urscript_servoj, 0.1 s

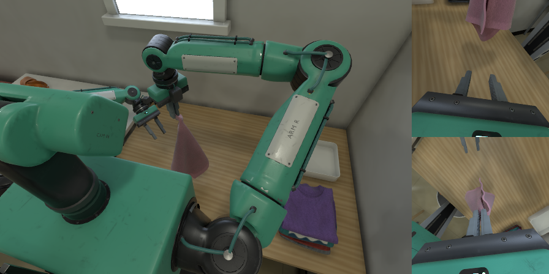R joints 115 19 -89 112 115 -90 34, 422 10 386, 0 -1 -100, 86 -50 1, 4. L joints 77 51 -94 97 132 -69 -90, 509 162 140, -40 -66 -64, -86 51 0, 38. Torso joints 630. Base. Camera -28 -255 871, 60 22 -77, 28 -96 -5
servoj([2.0049, 0.3298, -1.5568, 1.9577, 2.0024, -1.5657, 0.5864]) # right
rq_move(245) # right
servoj([1.3372, 0.8910, -1.6484, 1.6889, 2.3015, -1.1987, -1.5755]) # left
rq_move(166) # left
set_torso([0.630])
set_base([0.000, 0.000, 0.0000])

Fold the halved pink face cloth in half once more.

servoj([1.9881, 0.3294, -1.5681, 1.9722, 1.9810, -1.5513, 0.5943]) # right
rq_move(255) # right
servoj([1.3296, 0.8851, -1.6494, 1.6924, 2.2950, -1.1866, -1.5721]) # left
set_base([0.000, 0.000, -0.0002])
